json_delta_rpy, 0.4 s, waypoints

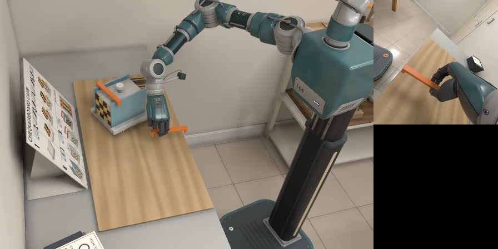R 460 -273 92, 0 -1 -100, 22 98 -1, 11, tips 15 34 124, 24 60 125, 7 60 126, -10 41 57, -21 41 52. Base. Camera 975 659 1128, -41 -61 -68, -87 48 10

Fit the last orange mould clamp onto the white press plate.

{"arm": {"position": {"x": 8.4, "y": -54.2, "z": 77.7}, "rotation": {"roll": 0.0, "pitch": -0.1, "yaw": -14.2}, "grip": 0.00, "thumb": {"thumb_x": 0.7, "thumb_y": 13.8, "thumb_z": -4.8}, "index": {"index_x": -1.1, "index_y": -6.4, "index_z": -2.0}, "middle": {"middle_x": -0.9, "middle_y": -6.7, "middle_z": -3.2}, "ring": {"ring_x": -0.5, "ring_y": 0.5, "ring_z": -0.7}, "little": {"little_x": 0.0, "little_y": 1.0, "little_z": -1.0}}}
